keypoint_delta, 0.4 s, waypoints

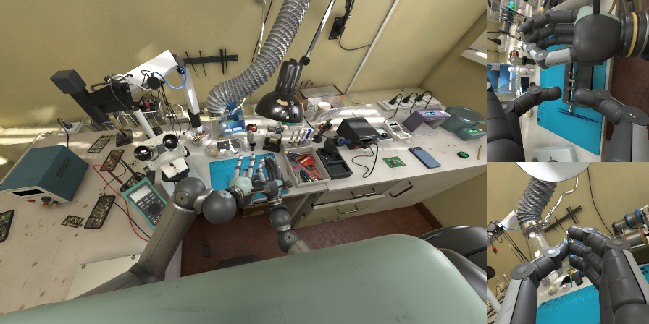R 86 531 401, -23 -38 90, 81 45 39, 0, tips 0 -7 144, 23 9 146, 0 9 146, -23 8 146. L 32 523 291, 37 68 64, 15 63 -76, 14, tips 0 17 129, 23 -100 131, 0 -15 131, -23 -102 129. Camera 1418, 0 80 60, 100 0 0

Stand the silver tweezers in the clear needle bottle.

R481463567505546519518543515t500512494i500493497m500495498r500494498 L467504473496503498495503499t500500500i500497497m500500500r500500500
